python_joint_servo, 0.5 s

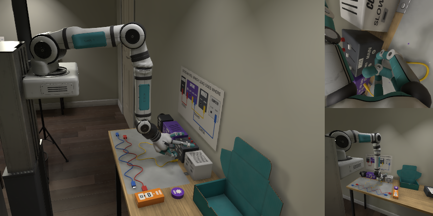R joints 17 73 106 -16 -43 -144, 611 -119 44, 69 -2 -73, -57 60 -56, 85, tips 0 -124 123, 4 -3 142, -12 -17 93, -5 3 143, -110 -36 130. Torso joints 947. Base. Camera 178 -1149 745, 30 88 -37, 95 -30 5
arm.servo_j([0.297, 1.272, 1.854, -0.278, -0.745, -2.508])
arm.gripper.move(0.085)
arm.move_thumb(0.000, -0.124, 0.123)
arm.move_index(0.004, -0.003, 0.142)
arm.move_middle(-0.012, -0.017, 0.093)
arm.move_ring(-0.005, 0.003, 0.143)
arm.move_little(-0.110, -0.036, 0.130)
torso.move(0.947)
base.move(0.000, 0.000, 0.000)

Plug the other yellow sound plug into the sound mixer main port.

arm.servo_j([0.294, 1.269, 1.851, -0.278, -0.739, -2.506])
arm.gripper.move(0.081)
arm.move_thumb(0.000, -0.125, 0.123)
arm.move_index(0.004, -0.001, 0.141)
arm.move_ring(-0.003, 0.004, 0.141)
arm.move_little(-0.111, -0.036, 0.129)
